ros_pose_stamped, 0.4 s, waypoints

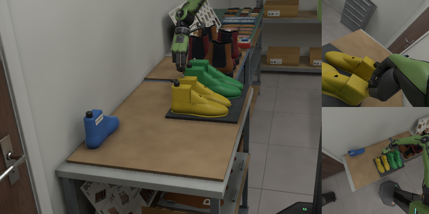R 403 -509 185, 3 -2 -100, 77 64 1, 18, tips 15 31 124, 24 64 125, 6 63 125, -10 43 57. Base. Camera 1344 859 746, -47 -78 -41, -84 54 -7
pose: {position: {x: 0.4031, y: -0.5090, z: 0.1846}, orientation: {x: 0.425, y: 0.905, z: -0.002, w: 0.016}}
gripper: {position: 0.0176}
thumb: {thumb_x: 0.0150, thumb_y: 0.0310, thumb_z: 0.1237}
index: {index_x: 0.0236, index_y: 0.0640, index_z: 0.1249}
middle: {middle_x: 0.0063, middle_y: 0.0633, middle_z: 0.1250}
ring: {ring_x: -0.0098, ring_y: 0.0426, ring_z: 0.0570}
base: {forward: 0.0000, left: 0.0000, turn_left: 0.000}

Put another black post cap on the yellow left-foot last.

pose: {position: {x: 0.4027, y: -0.5087, z: 0.1729}, orientation: {x: 0.425, y: 0.905, z: -0.001, w: 0.016}}
gripper: {position: 0.0029}
thumb: {thumb_x: 0.0149, thumb_y: 0.0368, thumb_z: 0.1222}
index: {index_x: 0.0236, index_y: 0.0620, index_z: 0.1247}
middle: {middle_x: 0.0062, middle_y: 0.0599, middle_z: 0.1239}
ring: {ring_x: -0.0098, ring_y: 0.0427, ring_z: 0.0569}
base: {forward: 0.0000, left: 0.0000, turn_left: -0.001}
